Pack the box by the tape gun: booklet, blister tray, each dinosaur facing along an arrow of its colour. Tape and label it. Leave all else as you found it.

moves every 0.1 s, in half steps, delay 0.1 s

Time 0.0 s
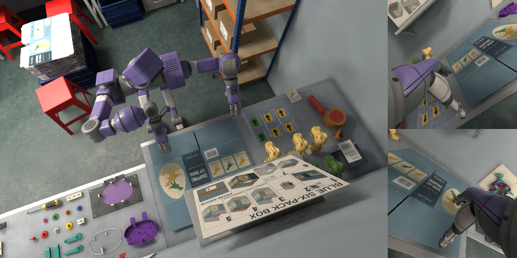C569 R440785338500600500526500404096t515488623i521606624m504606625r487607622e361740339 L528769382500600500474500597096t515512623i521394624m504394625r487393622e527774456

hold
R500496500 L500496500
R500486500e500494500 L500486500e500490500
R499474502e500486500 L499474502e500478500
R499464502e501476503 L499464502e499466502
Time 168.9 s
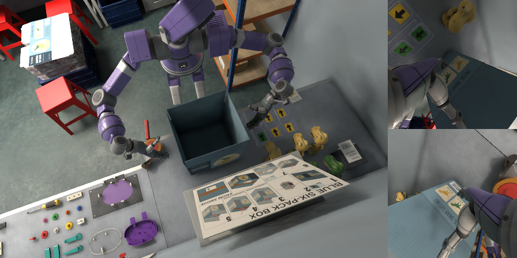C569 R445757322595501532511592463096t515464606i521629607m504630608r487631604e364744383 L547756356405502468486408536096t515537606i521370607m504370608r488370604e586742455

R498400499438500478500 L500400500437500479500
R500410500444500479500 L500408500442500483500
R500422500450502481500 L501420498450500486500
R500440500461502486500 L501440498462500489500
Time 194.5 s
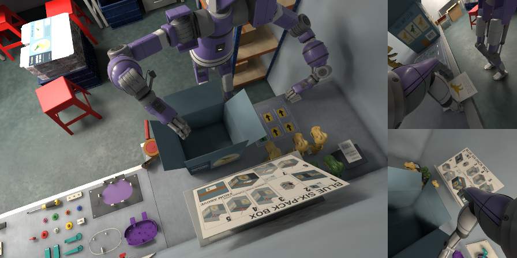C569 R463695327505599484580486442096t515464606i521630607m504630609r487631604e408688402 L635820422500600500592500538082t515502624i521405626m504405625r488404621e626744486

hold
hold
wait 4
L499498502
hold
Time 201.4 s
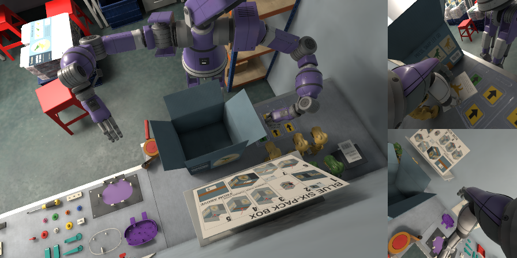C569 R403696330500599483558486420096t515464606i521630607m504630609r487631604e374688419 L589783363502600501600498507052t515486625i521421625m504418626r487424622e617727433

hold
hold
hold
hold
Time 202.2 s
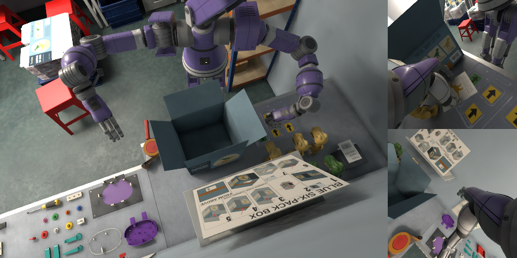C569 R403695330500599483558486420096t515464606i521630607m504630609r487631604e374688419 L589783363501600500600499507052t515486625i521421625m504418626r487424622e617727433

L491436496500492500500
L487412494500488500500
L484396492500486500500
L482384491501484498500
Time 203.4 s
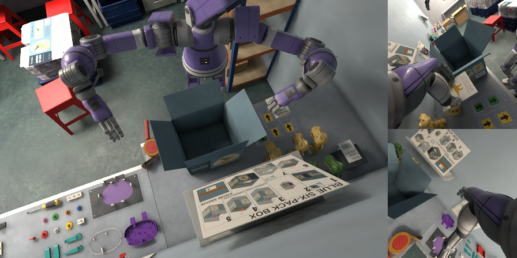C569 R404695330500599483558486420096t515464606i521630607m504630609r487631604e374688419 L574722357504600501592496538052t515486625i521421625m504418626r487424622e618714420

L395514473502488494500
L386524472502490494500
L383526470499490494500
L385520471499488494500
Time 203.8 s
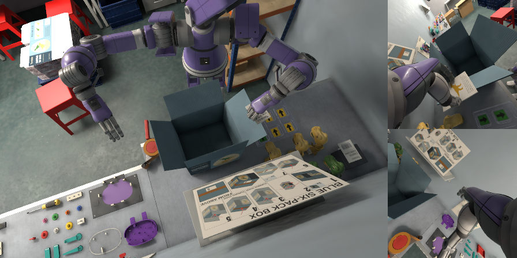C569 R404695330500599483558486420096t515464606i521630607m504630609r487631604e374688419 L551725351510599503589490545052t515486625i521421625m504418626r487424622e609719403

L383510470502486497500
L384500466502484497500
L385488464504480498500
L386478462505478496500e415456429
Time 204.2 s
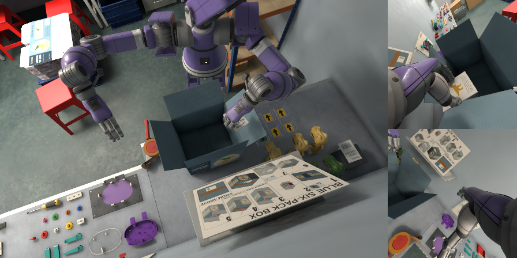C569 R404695330500599483558486420096t515464606i521630607m504630609r487631604e374688419 L525727344513599506582486555052t515486625i521421625m504418626r487424622e593720385

L386474462505478496500e412444437
L390474463504480498500
L396476464503480499500
L408478468503482499500
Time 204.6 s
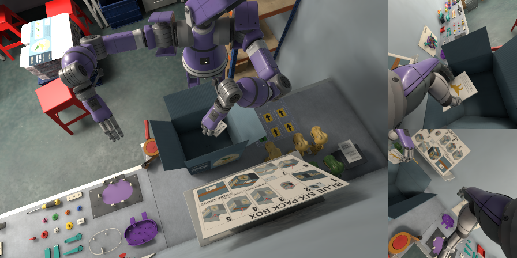C569 R403696330500599483558486420096t515464606i521630607m504630609r487631604e374688419 L501721336515598512572481567052t515486625i521421625m504418626r487424622e572710371

L432484476503486499500
L457490486503492499500
L481496492502496501500
hold
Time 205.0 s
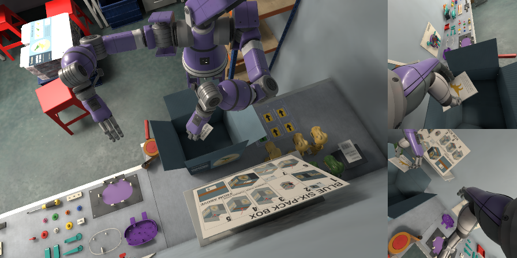C569 R403695330500599483558486420096t515464606i521630607m504630609r487631604e374688419 L487718332515598516566478572052t515486625i521421625m504418626r487424622e556704366

L501500498499500502500
hold
Le506494502
Le519470503
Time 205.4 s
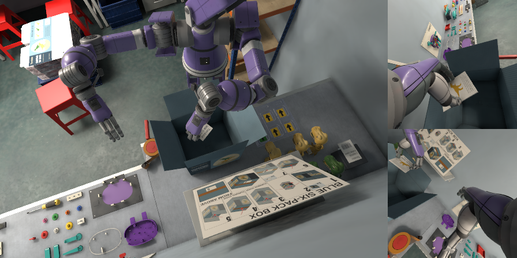C569 R404695330500599483558486420096t515464606i521630607m504630609r487631604e374688419 L487718331514598516565479573052t515486625i521421625m504418626r487424622e556704366

Le530446506
Le532434509
Le530430513
Le523430516
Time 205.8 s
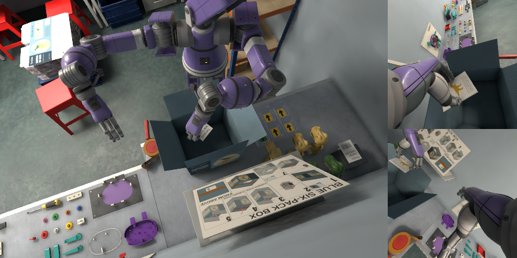C569 R404695330500599483558486420096t515464606i521630607m504630609r487631604e374688419 L487718331514598515566479573052t515486625i521421625m504418626r487424622e561694367

Le517430518
Le510430521
Le504434522
Le498432525
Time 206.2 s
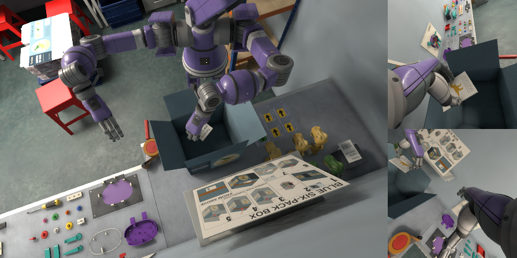C569 R404695330500599483558486420096t515464606i521630607m504630609r487631604e374688419 L487718331514598516565479573052t515486625i521421625m504418626r487424622e564678371

Le491430528
L499498502e486434529
Le479440527
Le476438532
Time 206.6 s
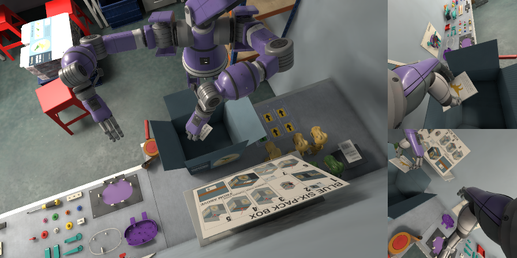C569 R404695330500599483558486420096t515464606i521630607m504630609r487631604e374688419 L487718332514598516565479573052t515486625i521421625m504418626r487424622e563664377

Le474448528
Le482466519
hold
hold
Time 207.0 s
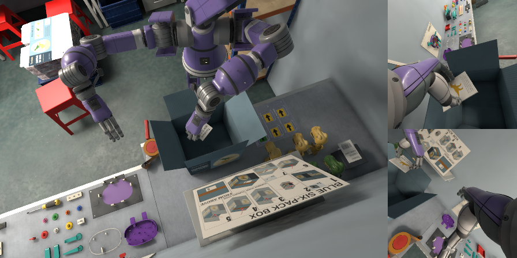C569 R403696330500599483558486420096t515464606i521630607m504630609r487631604e374688419 L487718332514598515565479573052t515486625i521421625m504418626r487424622e558653382

L501520498
L500544500
L500576500
L500600500e492526480
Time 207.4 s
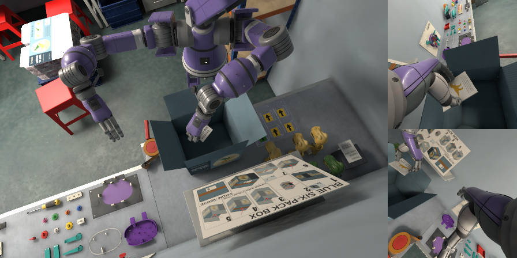C569 R404695330500599483558486420096t515464606i521630607m504630609r487631604e374688419 L487725332514598515565479573052t515486625i521421625m504418626r487424622e558655381

L500612500e487538472
L500614500e496556466
L500616500e501572462
L501616498e506586463
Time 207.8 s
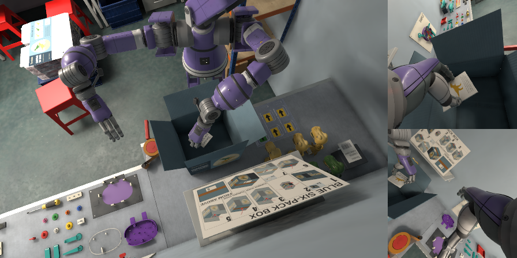C569 R403695330500599483558486420096t515464606i521630607m504630609r487631604e374688419 L487749332514598516565479573052t515486625i521421625m504418626r487424622e557664375

L500618500e501590467
L498614499e498586474
L498610499e497588479
L500608500e498590484
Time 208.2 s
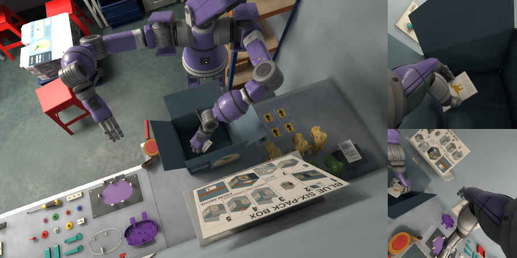C569 R404695330500599483558486420096t515464606i521630607m504630609r487631604e374688419 L487775331514598516566479573052t515486625i521421625m504418626r487424622e557683368

L500592500e496578492
L500586500e498578496
L500578500e499574502
L500574500e501576506
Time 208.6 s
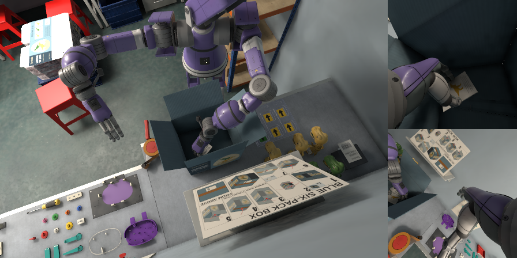C569 R404696330500599483558486420096t515464606i521630607m504630609r487631604e374688419 L487796331514598516566479573052t515486625i521421625m504418626r487424622e556701366

L499566497e499570509
L502568501e498568511
L500552500e495550511
L500540500
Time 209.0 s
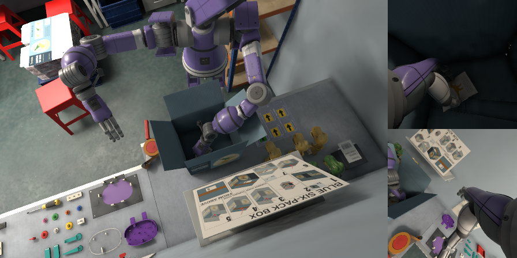C569 R404695330500599483558486420096t515464606i521630607m504630609r487631604e374688419 L487811331514598516565479573052t515486625i521421625m504418626r487424622e555717367

L500524500
L502520501
L500510500
hold
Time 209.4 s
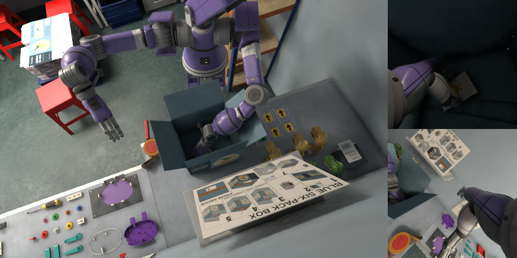C569 R403695330500599483558486420096t515464606i521630607m504630609r487631604e374688419 L487816332514598516565479573052t515486625i521421625m504418626r487424622e554723369

L498500499
hold
L500500500
hold
Lm500504499
Lt500496500i500499500m500500499r500496501
Lt500507501i500491501m500492500r500487501
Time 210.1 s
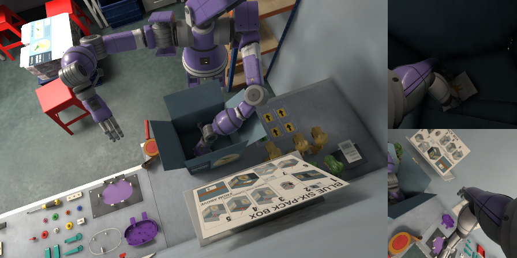C569 R404695330500599483558486420096t515464606i521630607m504630609r487631604e374688419 L487816331514598516566479573052t515486625i521421625m504418626r487424622e553723369

Lt500515500i500485500m500488500r500483500
Lm500488500r500486499
Li500493499r500492499
hold
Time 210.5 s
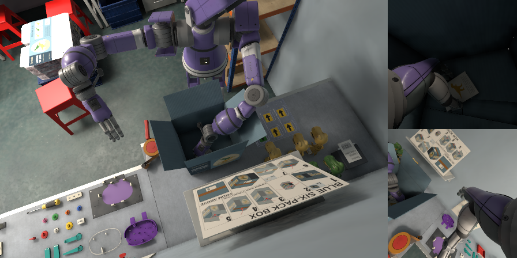C569 R404695330500599483558486420096t515464606i521630607m504630609r487631604e374688419 L487816331514598515566479573076t515498625i521407626m504407626r487407622e553723369

hold
Lt500501500
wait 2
L500498500
L500496500
L500486500
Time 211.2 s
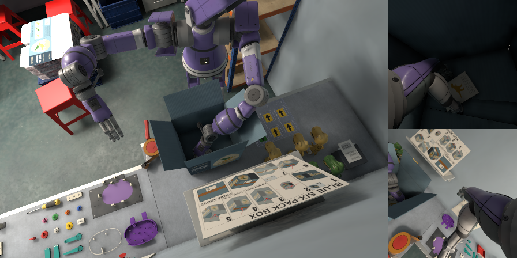C569 R404695330500599483558486420096t515464606i521630607m504630609r487631604e374688419 L487816331514598515566479573082t515502625i521405625m504404625r487404622e553723369

L500472500
L500452500
L500438500e517456492
L500418500e520442492
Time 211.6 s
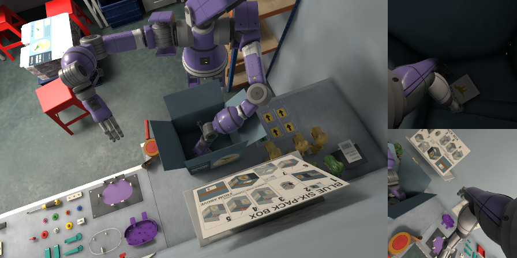C569 R404695330500599483558486420096t515464606i521630607m504630609r487631604e374688419 L487808331514598515566480573082t515502625i521405625m504404625r487404622e556719368

L502406501e523438494
L500392500e523432498
L500388500e521432502
L500384500e519432503
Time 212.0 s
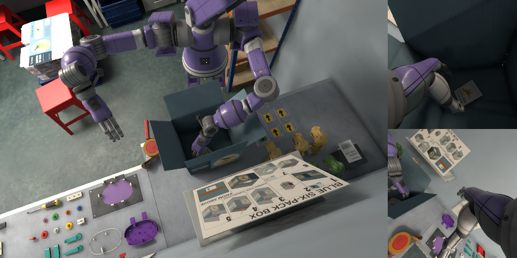C569 R404695330500599483558486420096t515464606i521630607m504630609r487631604e374688419 L487786331514598515565480573082t515502625i521405625m504404625r487404622e560706367

L500384500e517434507
L500384500e513436509
L500380500e511436512
L500386500e508444513
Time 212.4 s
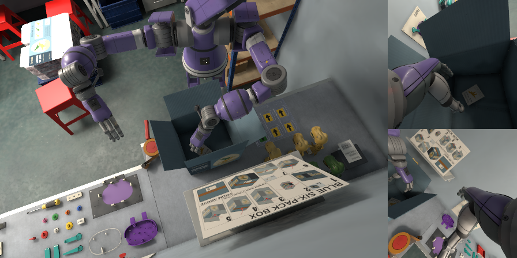C569 R404695330500599483558486420096t515464606i521630607m504630609r487631604e374688419 L487760331514598515565480573082t515502625i521405625m504404625r487404622e564691368

L500382500e504444515
L500386500e502448516
L502386501500498500500e502450516
L508414510497494501500e508456517
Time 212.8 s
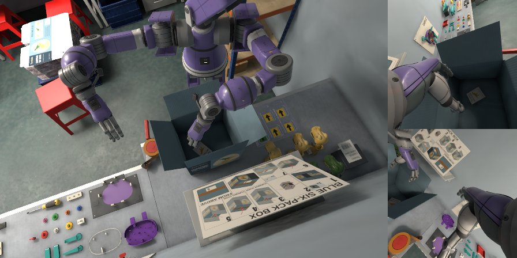C569 R404695330500599483558486420096t515464606i521630607m504630609r487631604e374688419 L487735331514598515565480573082t515502625i521405625m504404625r487404622e566678371

L515444517494490501500
L522480524489484502500
L528512531487480501500
L523526527490484501500
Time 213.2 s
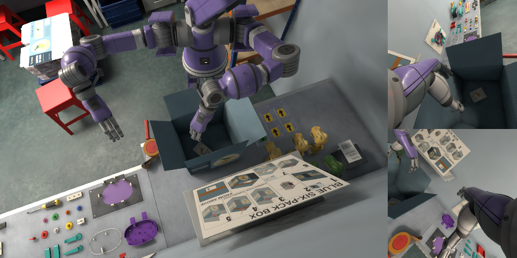C569 R403695330500599483558486420096t515464606i521630607m504630609r487631604e374688419 L491725336511599510558485580082t515502625i521405625m504404625r487404622e570671376

L516526520493488503500
L509518511
hold
hold
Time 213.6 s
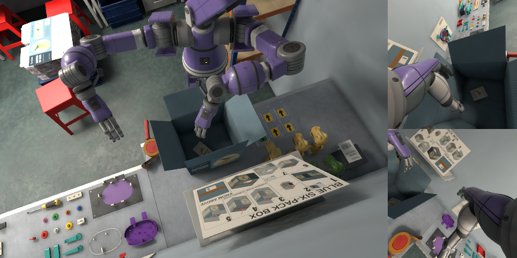C569 R404695330500599483558486420096t515464606i521630607m504630609r487631604e374688419 L494730339509599507552489585082t515502625i521405625m504404625r487404622e575671378

hold
B498502505
B494508519
B488516537
B483522550
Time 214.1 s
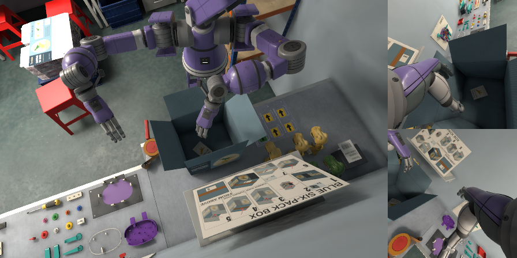C569 R407696329501599483560486421096t515464606i521630607m504630609r487631604e376688417 L497730340510599507550489586082t515502625i521405625m504404625r487404622e578671381

B481524553
B484520546
L496500499498500499500 B490513531
hold
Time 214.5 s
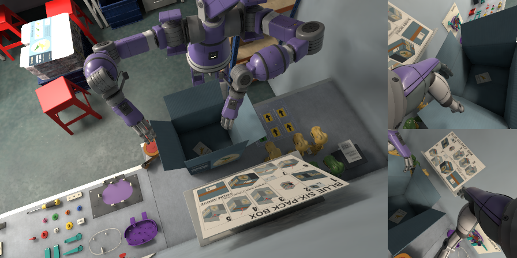C569 R436695326503599483571486431096t515464606i521630607m504630609r487631604e391688407 L524730350508599508537489592082t515502625i521405625m504404625r487404622e596671401

hold
hold
hold
hold
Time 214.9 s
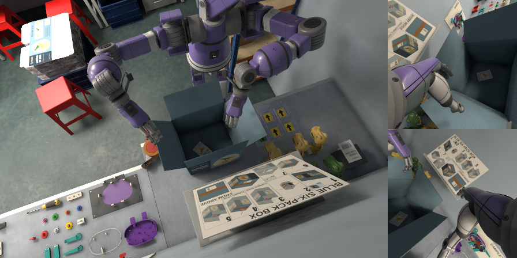C569 R438696324503599484572486432096t515464606i521630607m504630609r487631604e393688406 L526730350508599508535489593082t515502625i521405625m504404625r487404622e598671404

hold
hold
L498500499
hold
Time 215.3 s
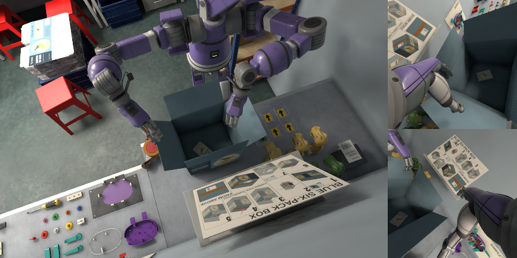C569 R439695325503599483572486432096t515464606i521630607m504630609r487631604e393688406 L526730351508599508535490593082t515502625i521405625m504404625r487404622e598670404

hold
L516498506500498500500t500497500i500505500m500504500r500504500
L534498511500496500500t500491500i500510500m500510500r500509500
L563494518502494501500t500489500i500513500m500512500r500512500
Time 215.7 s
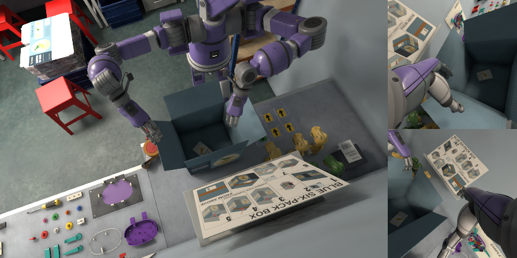C569 R439695325503599483572486432096t515464606i521630607m504630609r487631604e393688406 L527730351508599508535490593081t515501625i521406625m504405625r487405622e599671405

L586492526502492501500t500490500i500512500m500512500r500512500
L601490532503490499500t500490500i500507500m500512500r500512500e570508571
L608492533503490499500t500490500i500505500m500505500r500505500e568512579
L609498534500488500500t500502500i500501500r500504500e568522586
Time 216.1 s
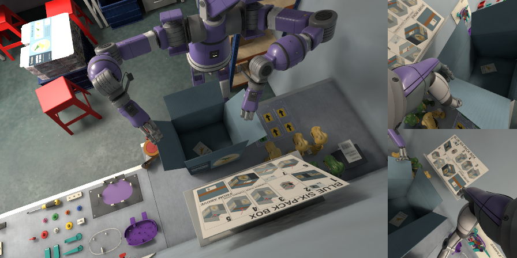C569 R439695325503599483572486432096t515464606i521630607m504630609r487631604e393688406 L545728356507599509529489595053t515489625i521421625m504420625r487420622e612673416

L601514532502482501500t500498500i500504500m500501500e555532575
L590536527501476503500i500502500m500502500e547540567
L574562523498470503500t500496500i500502500e535544555
L558588517496462507500i500502500e527548542
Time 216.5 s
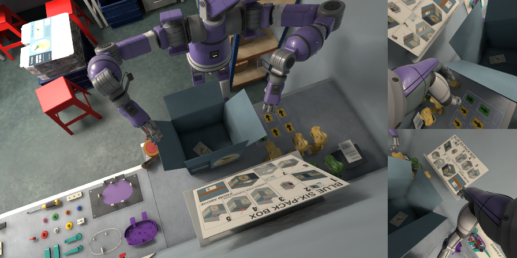C569 R439695325503599483572486432096t515464606i521630607m504630609r487631604e393688406 L567731363504599510516489598046t515485625i521424625m504423625r487424622e625679433

L547604512494460508500t500493499i500504500m500503500e521550531
L544616513496460507500t500498500i500501500m500501500e516552520
L544614513497464505500i500499500e510548514
L541610511501474503500t500502500
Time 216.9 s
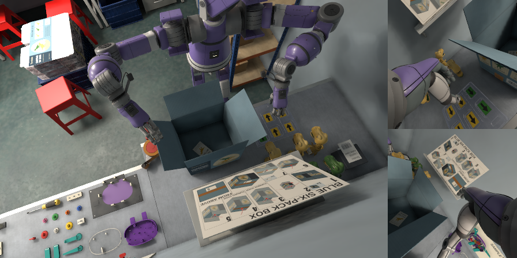C569 R439696325503599484572486432096t515464606i521630607m504630609r487631604e393688406 L578753367496600507488493599038t515480624i521427625m504426625r487424622e630690441

L541612511503480499500
L542616509506486499500i500499500
L540612508506492499500
L537604506507496497500e493528481
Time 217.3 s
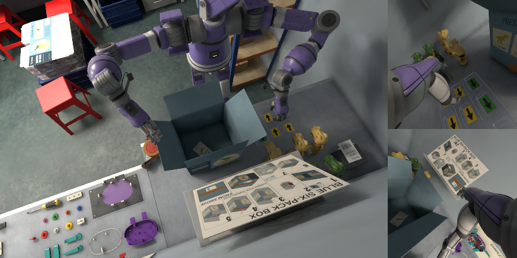C569 R439695325503599483572486432096t515464606i521630607m504630609r487631604e393688406 L587778369494599508472490595041t515482624i521425625m504425625r487424622e631700441

L533590505507496497500e491524477
L524566504
L515546503501498498500
L509520501501498498500
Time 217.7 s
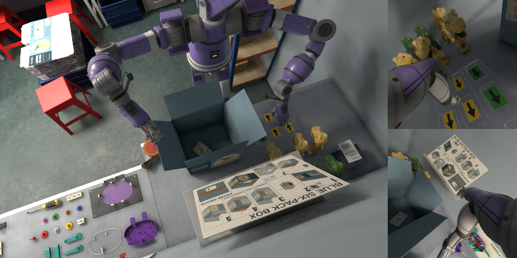C569 R439696325503599483572486432096t515464606i521630607m504630609r487631604e393688406 L594798370495599513469486594042t515482624i521425625m504425625r487424622e629706438

hold
hold
hold
L498514499
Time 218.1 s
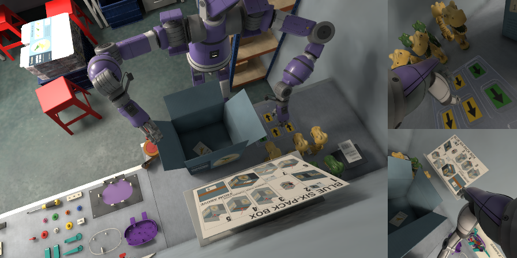C569 R439695325503599483572486432096t515464606i521630607m504630609r487631604e393688406 L595800371496599513468486594042t515482624i521425625m504425625r487424622e629707437

L498532499
L497550501
L496560499
L498554499
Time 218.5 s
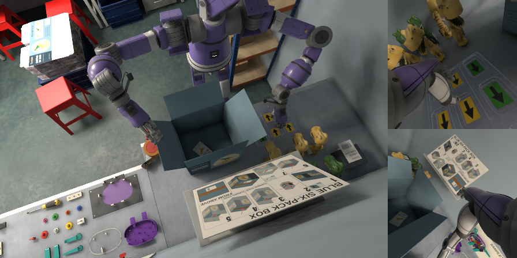C569 R439695325503599483572486432096t515464606i521630607m504630609r487631604e393688406 L595809371495599513468486594042t515482624i521425625m504425625r487424622e628710435

L500540500
L500532500
L500526500
L500516500
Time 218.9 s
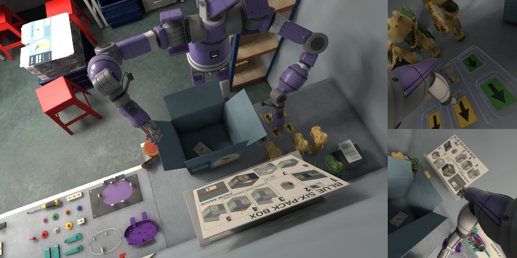C569 R439695325503599483572486432096t515464606i521630607m504630609r487631604e393688406 L595817370496599513468486594042t515482624i521425625m504425625r487424622e625716432

hold
hold
L500500500
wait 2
Lt500497500i500503500m500503500r500503500
Lt500495500i500505500m500505500r500505500
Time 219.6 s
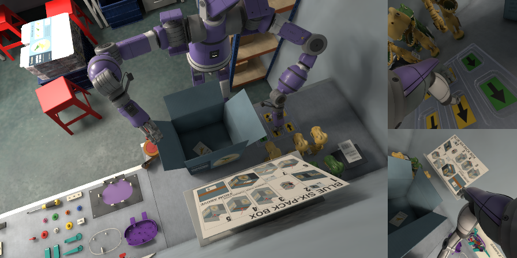C569 R439695325503599483572486432096t515464606i521630607m504630609r487631604e393688406 L595819370496599513468486594042t515482624i521425625m504425625r487424622e625718431

Li500505500m500505500r500505500
Lt500496500i500505500m500505500r500505500
Lt500496500i500505500m500505500r500505500
Lt500501500i500502500m499500500r500505500
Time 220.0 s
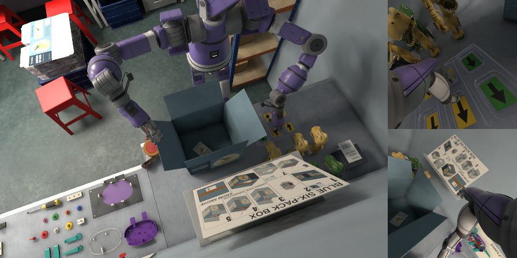C569 R439695325503599483572486432096t515464606i521630607m504630609r487631604e393688406 L595819370496599513468486594032t515478625i521430626m504430626r487430622e625718431

Lt500495499m500501499r500505500
Lt501490498i500503499m500501499r500502500
Lt501486497i500505499m500503499
Lr500502499
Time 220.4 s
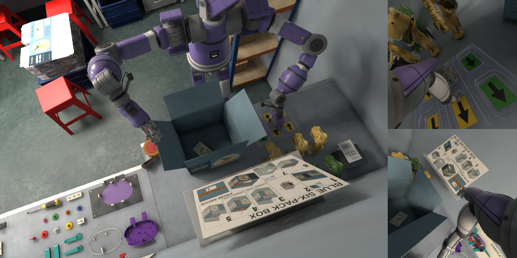C569 R439695325503599483572486432096t515464606i521630607m504630609r487631604e393688406 L595819370496599513468486594031t516477624i521431625m504431625r487433622e625717431

Li500507498m500504499
Lt500488498
hold
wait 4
L500496500
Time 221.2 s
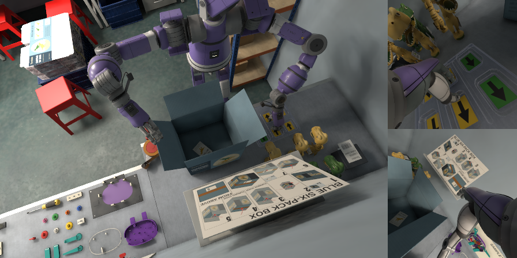C569 R439695325503599483572486432096t515464606i521630607m504630609r487631604e393688406 L595819370496599513468486594030t516477625i521431625m504432625r487433622e625718431

L500492500
L500482500t499488497
L498470499
L500450500e511470512
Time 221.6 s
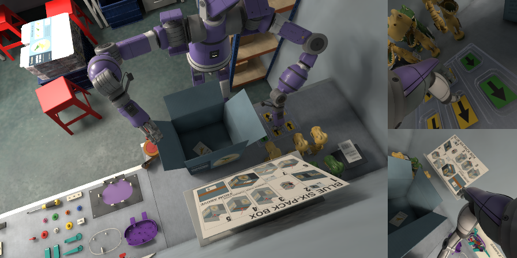C569 R439695325503599483572486432096t515464606i521630607m504630609r487631604e393688406 L595817370496599513468486594030t516477625i521432625m504432625r487433622e626716432

L500432500e515458517
L499408502
L499394504
L498382506
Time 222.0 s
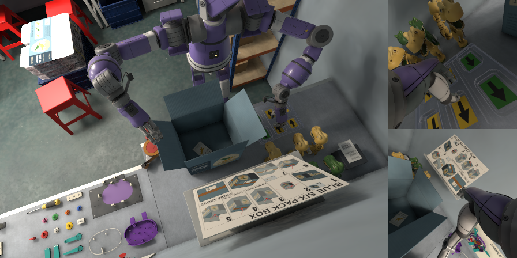C569 R439696325503599483572486432096t515464606i521630607m504630609r487631604e393688406 L594802370496599513468486594030t515477624i521432625m504432625r487433622e629709436

L496380509
L495380511e512460544
L497380512e508462539
L497380512e506468535
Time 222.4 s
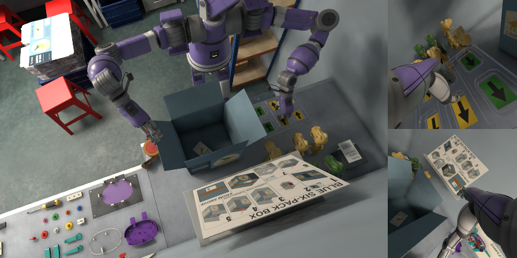C569 R439695325503599483572486432096t515464606i521630607m504630609r487631604e393688406 L594776372496599512468487594030t515477624i521432625m504432625r487433622e632700447

L497382512e503474528
L496380509e501474520
L496378509e500472514
L497384512502498501500e495468504
